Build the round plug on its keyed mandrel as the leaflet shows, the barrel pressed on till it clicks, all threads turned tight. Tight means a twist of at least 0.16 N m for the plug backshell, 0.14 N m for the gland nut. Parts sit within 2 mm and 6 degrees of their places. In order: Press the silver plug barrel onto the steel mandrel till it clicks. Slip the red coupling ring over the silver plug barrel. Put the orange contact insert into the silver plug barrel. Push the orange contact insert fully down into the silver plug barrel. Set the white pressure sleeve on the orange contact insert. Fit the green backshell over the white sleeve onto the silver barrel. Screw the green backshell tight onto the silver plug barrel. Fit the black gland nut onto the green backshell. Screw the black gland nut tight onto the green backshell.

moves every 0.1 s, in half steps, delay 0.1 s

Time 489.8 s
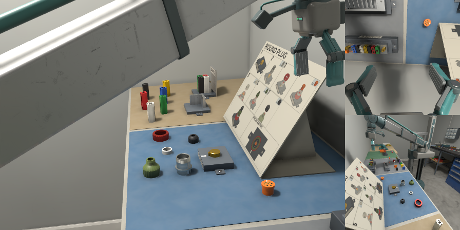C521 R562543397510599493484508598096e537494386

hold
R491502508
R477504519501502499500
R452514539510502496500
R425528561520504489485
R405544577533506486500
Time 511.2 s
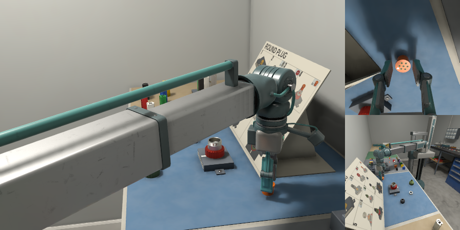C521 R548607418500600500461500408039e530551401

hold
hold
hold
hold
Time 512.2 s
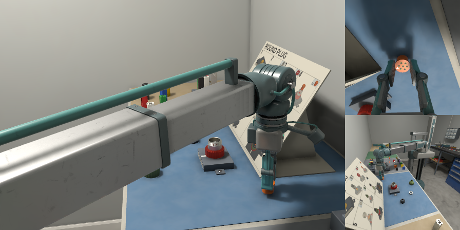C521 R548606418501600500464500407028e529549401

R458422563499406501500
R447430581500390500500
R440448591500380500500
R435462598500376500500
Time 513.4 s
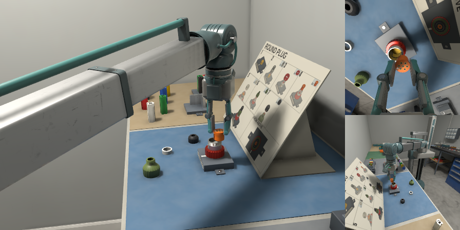C521 R524589455500600500593500463028e509534435

hold
hold
hold
hold
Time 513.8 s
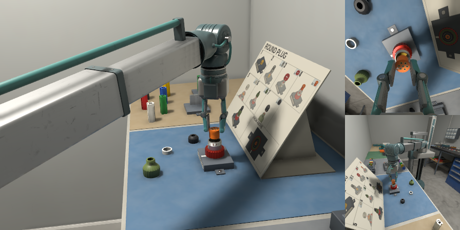C521 R522589458500600500596500471028e507535438

R500506500
R499512499501498501500
R499518499
R500522500
R500522500
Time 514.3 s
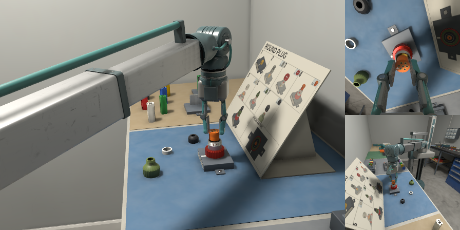C521 R522591458500600500596500472028e507536438

R500522500
R500522500
R500522500
R500520500
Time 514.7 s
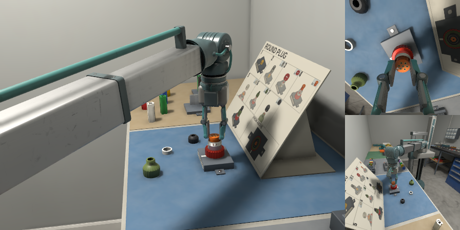C521 R522594458500600500596500472028e507539437

R500522500
hold
R500516500
hold
hold
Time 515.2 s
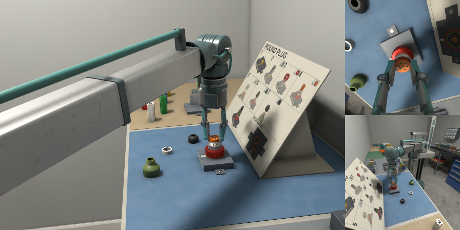C521 R522595458500600501596500472028e507540437

R500508500500500500510
R500498500500500500508
R500490500
R500478500497500500500
R499476499
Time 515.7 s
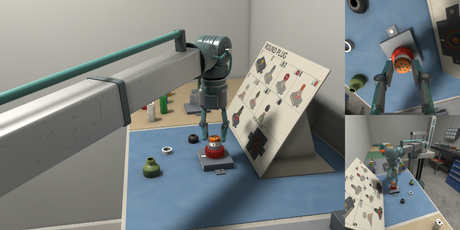C521 R522596458500600501596500472036e507540437

R496480501497500500482
R490488504
R483492505
R480500505
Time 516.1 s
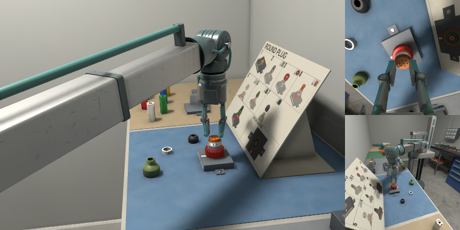C521 R521592458500600500596500472020e507537438

R483506505
R489512502
R494518503
R497524500
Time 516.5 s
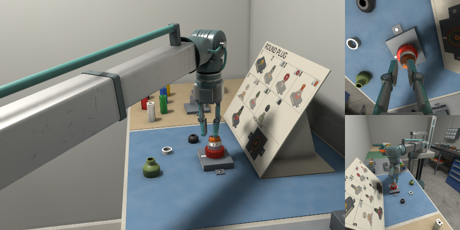C521 R519593458500600499596500472018e504538439

R499530501
R499534501
R499542501
R499546501
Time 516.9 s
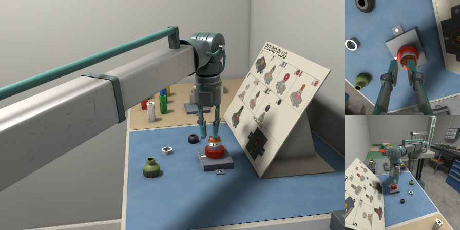C521 R519594458501600500596499472018e504540439

R499546501
R499542501
hold
hold
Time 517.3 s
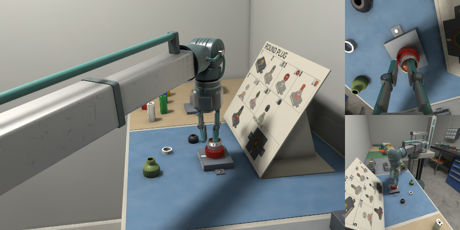C521 R519597458502600500596498472018e504542439

R499512501500500503500
R496496501501500501500
R493480504
R484468506504502499508
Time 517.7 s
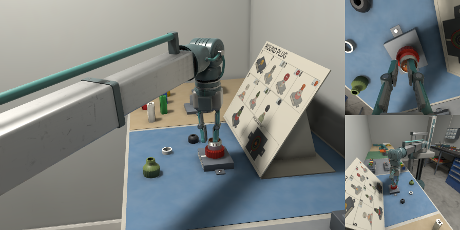C521 R519597458502600500596498472018e503542439

R460468518510506496500
R431482531520510492527
R403506549530516488500
R386524556540520485500
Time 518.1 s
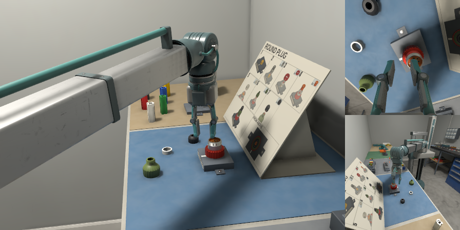C521 R514593461503600504595498470037e498539438

R380542559545522483500
R385554555544522486500
R408558545537518490500
R432552533527512494500
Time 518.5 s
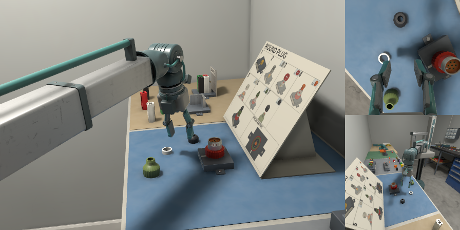C521 R497598469513596523591498460045e477545434

R460536518
hold
hold
hold
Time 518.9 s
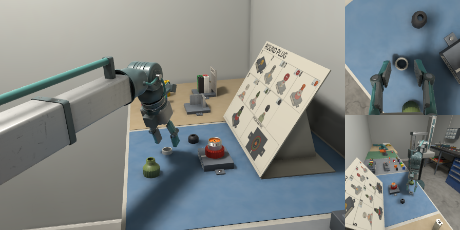C521 R488605473517593533589500455045e467552432

hold
R501510501
R501520501501502499494
R501530501
R501532501
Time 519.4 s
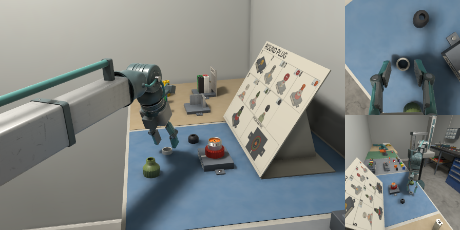C521 R488606473517593534589500455045e467554432

R500526500
hold
hold
R500500500500500500482
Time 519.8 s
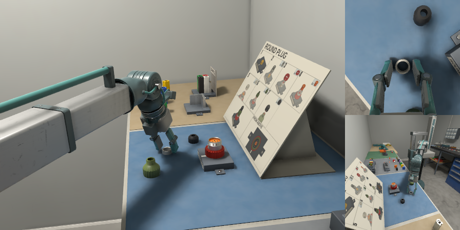C521 R488610474518592534589500454039e467557432

hold
hold
hold
hold
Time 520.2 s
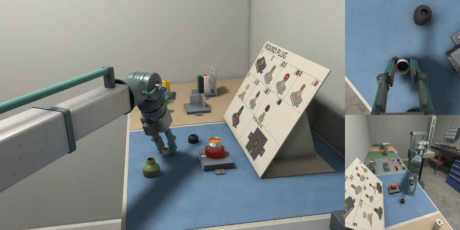C521 R488610474518592534589500454029e467557432

hold
R501486499
R504468499
R517442492500504500500
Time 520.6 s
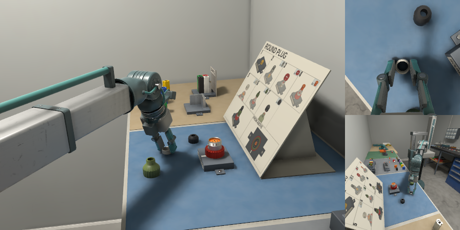C521 R488610474518592534589500454028e467557432

R535424484500508500500
R561420471500512500500
R584424458500512500500
R602440449500514500500
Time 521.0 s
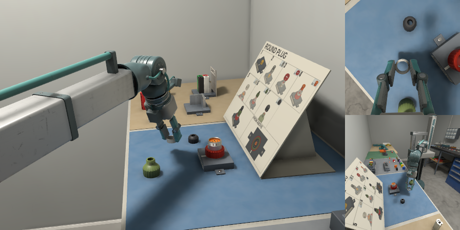C521 R494599471519592534587500451028e470549431

R614456444500514500500
R614472444500514500500
R610486445499514499500
R591496454
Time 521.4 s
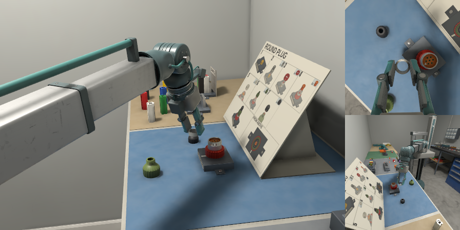C521 R510592463521592532583500444028e483542425

R571500465499508499500
R545502478
R523502490500502500500
hold
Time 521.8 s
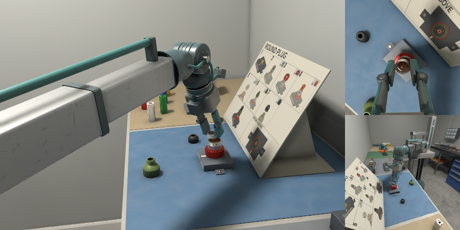C521 R521592458523592531581500441028e493541420

hold
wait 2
R499504499
R499510499
R499514499
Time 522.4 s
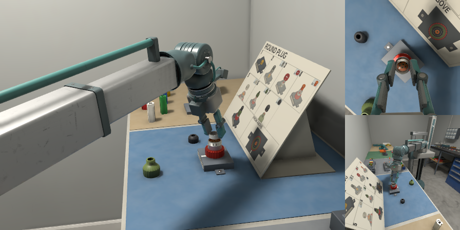C521 R522592457523592531581500441028e494541420

R500516500
R500514500
R500512500
hold
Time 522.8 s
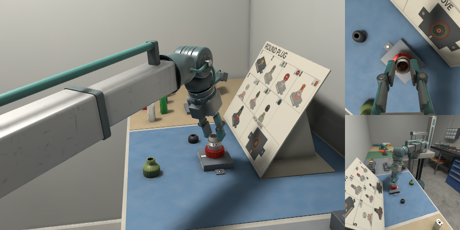C521 R522594457523592531581500441028e494543419

hold
hold
R500502500500502500513
hold
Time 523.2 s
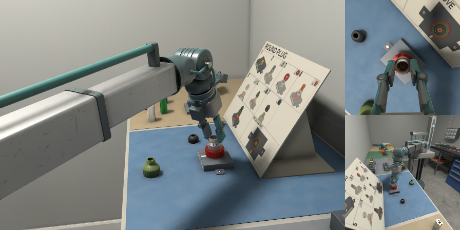C521 R522595457523592531581500441028e494544419

hold
R500500500500500500500
R500498500
R500488500500498500500
R494478497497496500500
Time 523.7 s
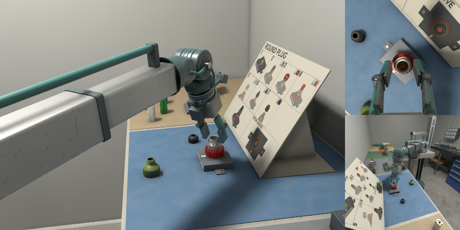C521 R522595457523592531580500441042e494544419

R473474492493490501500
R447480484486482502515
R412494475476466503500
R387504469467452506521
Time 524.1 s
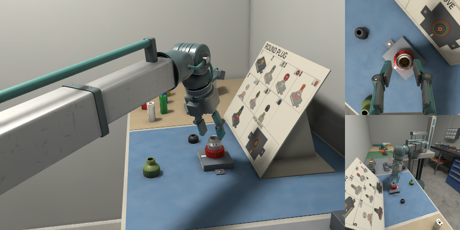C521 R519592456521593529583499444042e492541419

R366514464461440508500
R359522462457432512500
R359528459460432515500
R367530462464438517500
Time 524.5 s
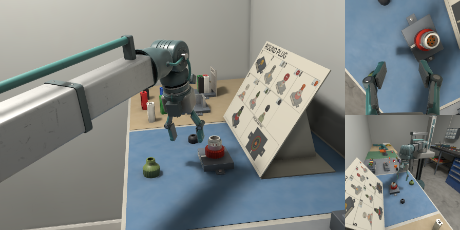C521 R501593451512598517595494469063e480540421

R388528467473452514500
R415522475481466512500
R448516485
R473508492496490504500
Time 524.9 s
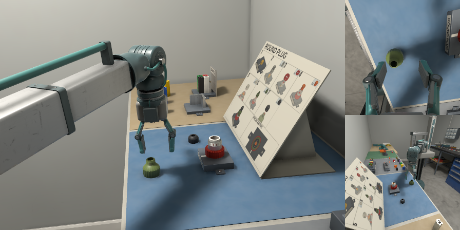C521 R482598446502600502600498498063e469542423

hold
hold
hold
hold
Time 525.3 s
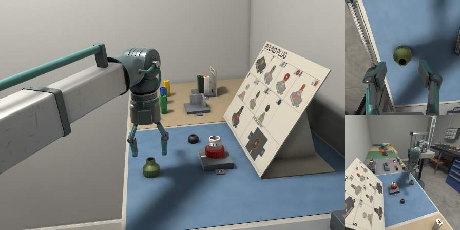C521 R479599445500600500600500502063e467543423

R501514501499500501500
R501528501
R501550501
R501564501500500500492
R500564500
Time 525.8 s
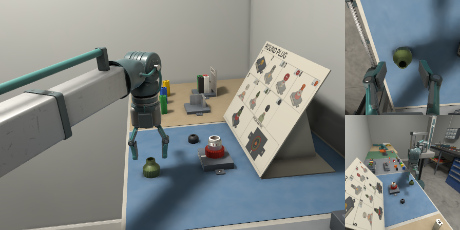C521 R479602445500600500600500502063e467546423

R500556500
R500538500
hold
hold
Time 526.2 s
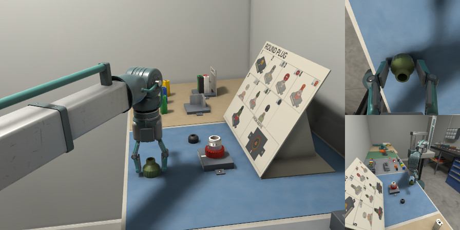C521 R479611445500600500600500502055e467554423

R500502500500500500483
hold
hold
hold
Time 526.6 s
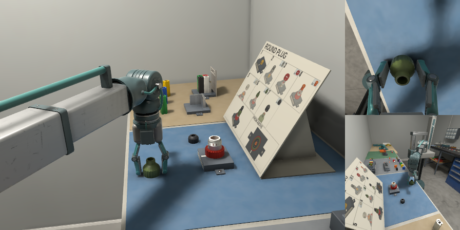C521 R479612445500600500600500502054e467555423

hold
hold
hold
R500500500500500500493
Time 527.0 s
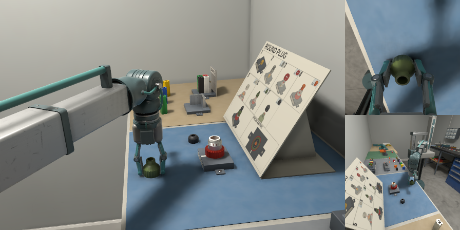C521 R479612445500600500600500502044e467555423

R500500500500500500504
hold
hold
hold
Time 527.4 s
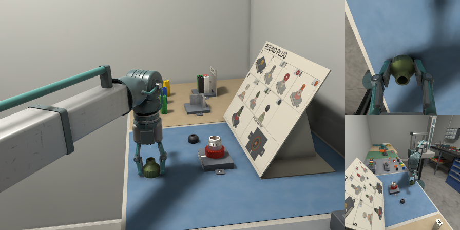C521 R479612445500600500600500502044e467555423

hold
R500484500500492500500
R504464502500482500500
R520436506500456500500
R541416511500430500500
R563410518500406500500
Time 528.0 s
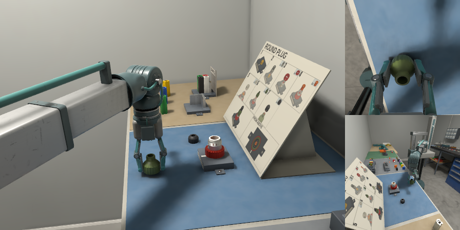C521 R480608445500600500599500510044e468551424

R583418524500388500500
R595432529500380500500
R604446530500374500500
R611460531500374500500
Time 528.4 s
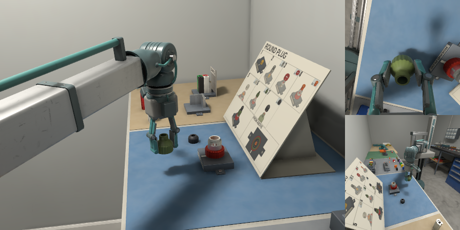C521 R490595449500600500581500559044e478540427

R615470533500374500500
R619486534500378500500
R619498534501388499500
R601510529501410499500
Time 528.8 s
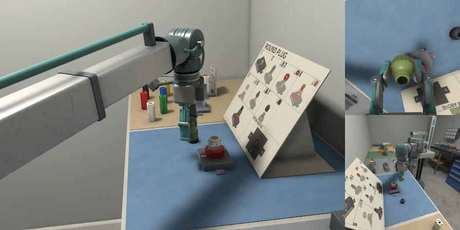C521 R507590453500600499529501596044e494535433

R578516523501436499500
R546514515500462500500
R525508507500480500500
hold
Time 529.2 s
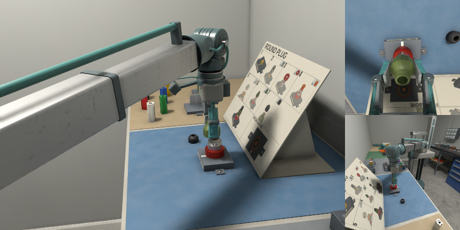C521 R521592457500600500488500599044e506537437

hold
hold
hold
R499506499
R497512500
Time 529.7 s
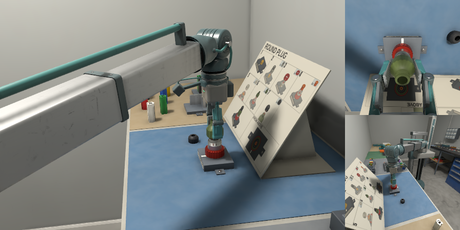C521 R522592458500600500485500599044e507537438

R497518500
R499522501
R500522500
R500522500
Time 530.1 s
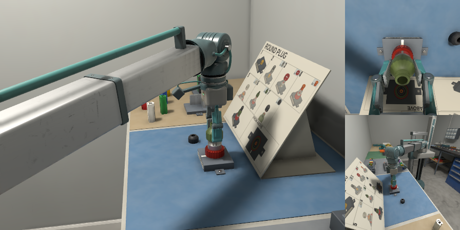C521 R522595458500600500485500599044e507539438

R500518500
R500512500500508500500
R500506500500548500500
R500500500500594500500
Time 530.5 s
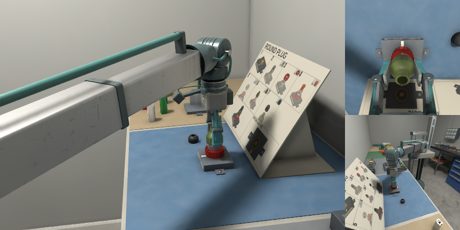C521 R522597458500600500486500599044e507542438

R500500500500632500500
R500500500500652500500
R500500500500660500500
R500500500500664500500
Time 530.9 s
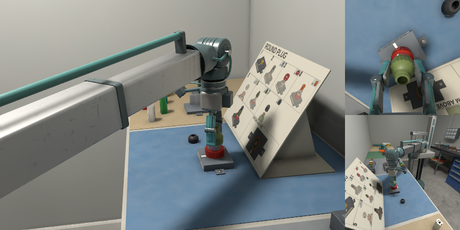C521 R522597458500600500548500587044e507542438

R500500500500664500500
R500500500500664500500
R500500500500664500500
R500500500500666500500
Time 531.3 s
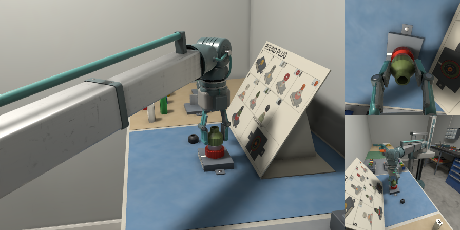C521 R522597458500600500598500521044e507542438

R500500500500666500500
R500500500500666500500
R500500500500664500500
R500500500500664500500
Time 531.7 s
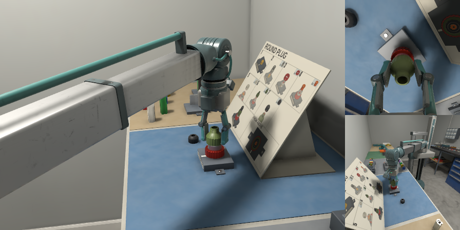C521 R522597458500600500580500440044e507542438

R500500500500664500500
R500500500500664500500
R500500500500664500500
R499500499500664500500
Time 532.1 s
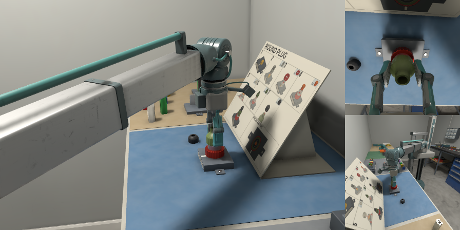C521 R522597458500600500508500400044e507542438

R499500499500666500500
R499500499500664500500
R499500499500658500500
R500500500500644500500
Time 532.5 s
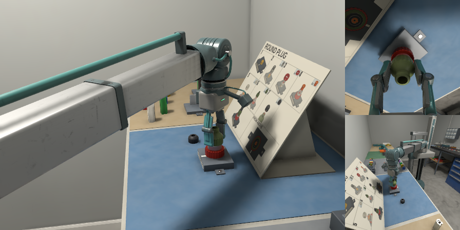C521 R522597458500600500430500429044e507542437

R500500500500610500500
R500500500500572500510
R500500500500536500507
R500500500500516500500
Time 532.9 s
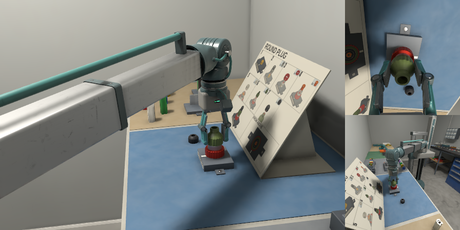C521 R522597458500600500403500477044e507542438

hold
hold
hold
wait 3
R500500500500450500500
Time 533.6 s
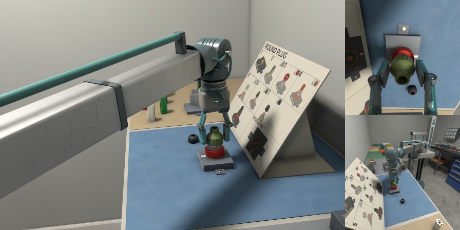C521 R522597458500600500402500482051e507542438

R499500501500400500500
R499500501500358500500
R499500501500340500500
R500500500500332500500
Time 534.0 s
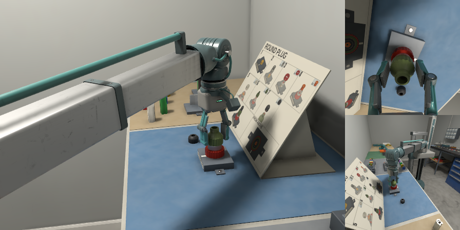C521 R522597458500600500415500447051e507542438

R500500500500330500500
R500500500500328500500
R500500500500328500500
R500500500500328500500
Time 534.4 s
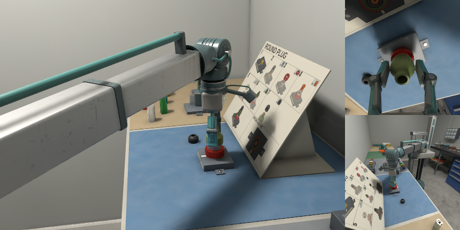C521 R522597458500600500486500401051e507542437

R500500500500328500500
R500500500499328499500
R500500500499328499500
R500500500499328499500
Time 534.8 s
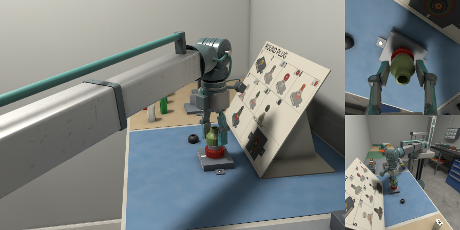C521 R522597458500600500568500427051e507542437

R500500500499330501500
R500500500499330501500
R500500500499328501500
R500500500500328500500
